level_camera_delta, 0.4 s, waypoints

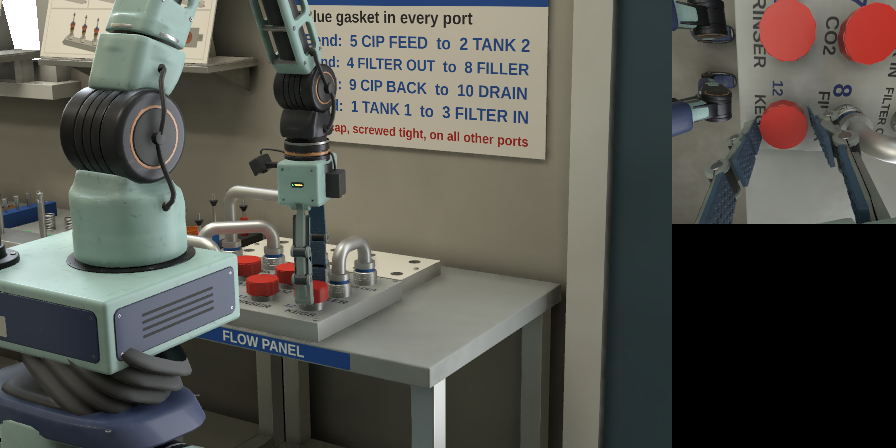R -46 459 1541, 0 100 -1, 29 1 96, 56. Base. Camera 527, -1 24 97, 100 2 0

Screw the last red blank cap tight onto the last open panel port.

R500500500500405501500 B500500500
